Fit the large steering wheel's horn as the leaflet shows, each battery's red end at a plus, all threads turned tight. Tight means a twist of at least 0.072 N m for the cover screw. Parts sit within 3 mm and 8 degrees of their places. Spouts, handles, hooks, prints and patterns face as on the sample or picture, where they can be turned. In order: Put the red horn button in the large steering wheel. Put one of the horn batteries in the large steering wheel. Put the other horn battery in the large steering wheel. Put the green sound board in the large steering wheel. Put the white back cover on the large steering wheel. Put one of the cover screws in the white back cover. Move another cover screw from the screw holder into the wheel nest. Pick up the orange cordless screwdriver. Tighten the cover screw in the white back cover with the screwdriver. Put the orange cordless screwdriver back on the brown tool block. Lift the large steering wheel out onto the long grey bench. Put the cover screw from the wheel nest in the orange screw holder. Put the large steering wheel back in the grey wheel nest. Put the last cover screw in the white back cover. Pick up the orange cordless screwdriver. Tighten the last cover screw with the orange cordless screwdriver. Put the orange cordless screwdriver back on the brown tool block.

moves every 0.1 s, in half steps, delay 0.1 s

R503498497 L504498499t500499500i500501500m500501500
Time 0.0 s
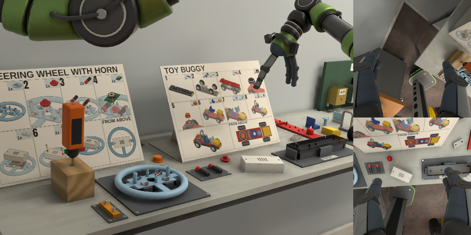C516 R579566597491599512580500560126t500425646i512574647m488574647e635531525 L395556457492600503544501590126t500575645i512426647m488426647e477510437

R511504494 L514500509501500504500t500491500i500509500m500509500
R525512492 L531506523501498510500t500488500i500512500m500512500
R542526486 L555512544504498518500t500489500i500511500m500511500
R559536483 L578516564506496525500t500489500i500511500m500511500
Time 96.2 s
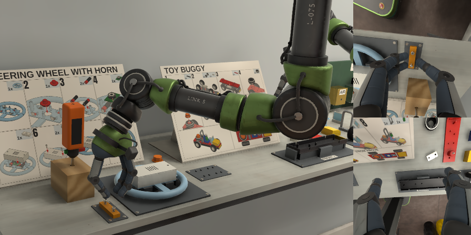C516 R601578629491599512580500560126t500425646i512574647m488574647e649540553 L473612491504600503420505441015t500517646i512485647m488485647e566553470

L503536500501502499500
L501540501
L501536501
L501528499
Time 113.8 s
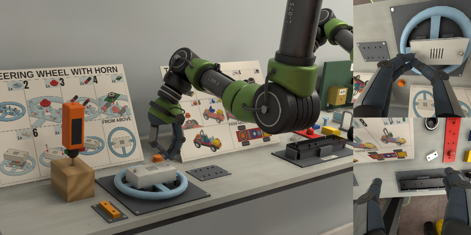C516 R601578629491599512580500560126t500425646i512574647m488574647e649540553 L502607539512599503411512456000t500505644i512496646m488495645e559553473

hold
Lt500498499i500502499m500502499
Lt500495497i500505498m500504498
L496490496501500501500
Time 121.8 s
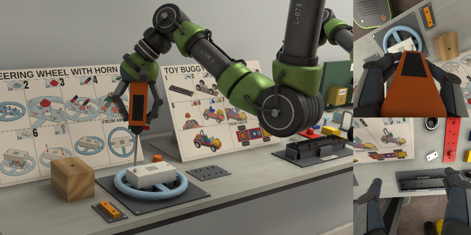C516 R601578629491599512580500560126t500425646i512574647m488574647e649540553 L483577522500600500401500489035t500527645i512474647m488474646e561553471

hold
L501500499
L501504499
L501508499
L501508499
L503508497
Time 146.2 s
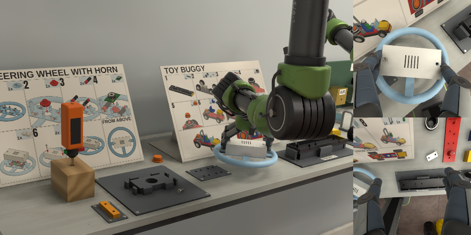C516 R601578629491599512580500560126t500425646i512574647m488574647e649540553 L559609574503582557600501492110t500563646i512435647m488435647e563552461

L558522530
L537530520
L521532510
L507530501
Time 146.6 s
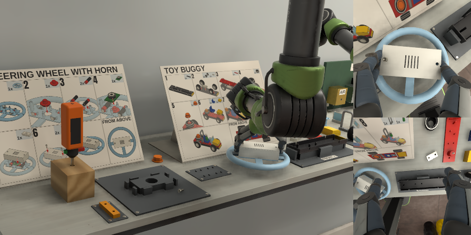C516 R601578629491599512580500560126t500425646i512574647m488574647e649540553 L570613581504582557600501492110t500563646i512436647m488436647e561553465

L501522499
hold
hold
hold
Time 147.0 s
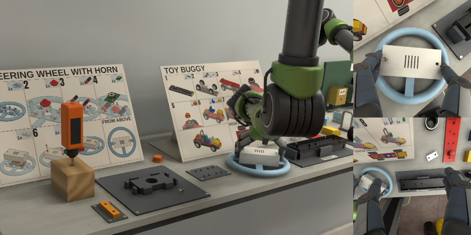C516 R601578629491599512580500560126t500425646i512574647m488574647e649540553 L570617581504582557600501492110t500563646i512436647m488436647e561553466

L501498499
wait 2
L500498497
L500500497
L500502497
L500504497
hold
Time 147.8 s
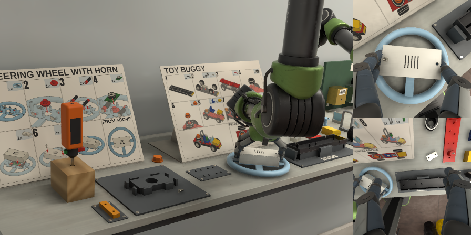C516 R601578629491599512580500560126t500425646i512574647m488574647e649540553 L571618581504582557600501492110t500563646i512436647m488436647e561553466

L500502497
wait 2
L501500499t500483502i500516503m500517503
Lt500496501i500504501m500504501
Lt500501500i500499500m500499500
Lt500502500i500498500m500498500
Lt500503500i500497500m500497500
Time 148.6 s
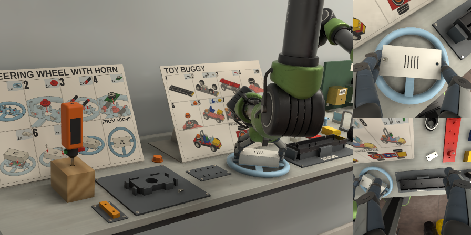C516 R601578629491599512580500560126t500425646i512574647m488574647e649540553 L571618581504582557600501492115t500565645i512433647m488433647e561553466

Lt500503500i500496500m500497500
Lt500503500i500498500
Li500500501
Lt500502500i500501500
Lt500502500
hold
Li500499500
hold
Li500499500
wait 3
Lt500501500i500499500m500499500
Lt500503500i500498500m500498500
Lt500504500i500497500m500497500
Li500497500m500497500
hold
hold
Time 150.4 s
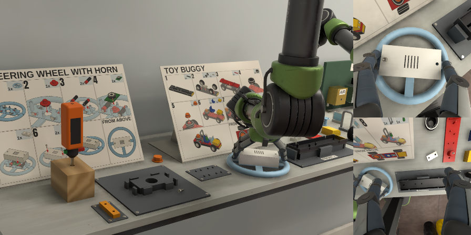C516 R601578629491599512580500560126t500425646i512574647m488574647e649540553 L571618581504582557600501492126t500575645i512426647m488426646e561553467

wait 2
L500484497i500501500
L500468497
L493452496499500501500
L484444493497498500500t500495500i500504500m500505500
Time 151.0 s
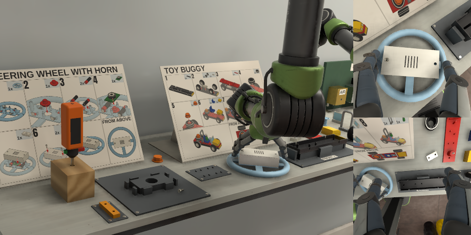C516 R601578629491599512580500560126t500425646i512574647m488574647e649540553 L571616581504582557600501492126t500575645i512427647m488426646e561553466

L469448486496494499500t500488500i500512500m500513500
L453456479494492497500t500488500
L438468469494488497500t500489500i500511500m500512500
L428478462497486497500t500489500i500510500m500512500
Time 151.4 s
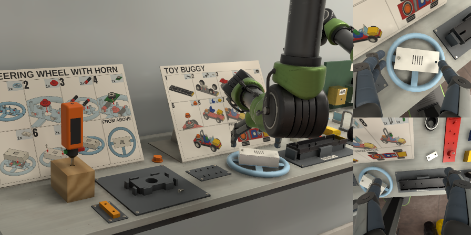C516 R601578629491599512580500560126t500425646i512574647m488574647e649540553 L565607578503583555600500495108t500564646i512438647m488438647e561552464

L422484456501484501500t500488500i500511500m500512500
L422488453504482504500t500489500i500511500m500512500
L425490450510482507500t500489499i500511500m500512497
L427494446511482509500t500489494i500511495m500512492
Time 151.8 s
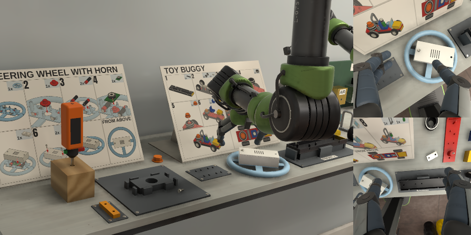C516 R601578629491599512580500560126t500425646i512574647m488574647e649540553 L552605571498583556600500504083t500551646i512450647m488452647e564552459

L429496443510482510500t500488490i500511491m500513487
L432498440503482508500t500487485i500513484m500512487
L435502438493482504500t500488489i500511488m500511491
L437502436480484500500t500489493i500510492m500510496
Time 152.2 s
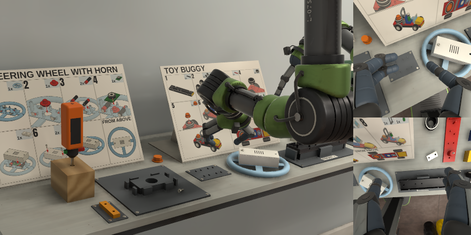C516 R601578629491599512580500560126t500425646i512574647m488574647e649540553 L540604562488580559599504514051t500535634i512466636m488468633e571550452

L439504433472484494500t500490497i500510497m500509498
L442504433465484493500t500489499i500511499m500506499
L445506431460486489500t500494500i500505500m500505500
L448508428459486487500t500495500i500505500m500505500
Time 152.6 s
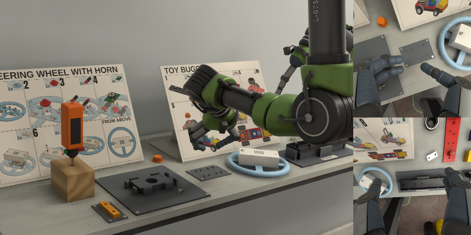C516 R601578629491599512580500560126t500425646i512574647m488574647e649540553 L529605551486589544597504523028t500523629i512478631m488478630e574550454

L451510425458486486500t500499500i500501500m500501500
L455512424456486484500t500493497i500506498m500504498
L458512426456488484500t500498499i500502499m500502499
L459514428459490484500t500493496i500505498m500506498
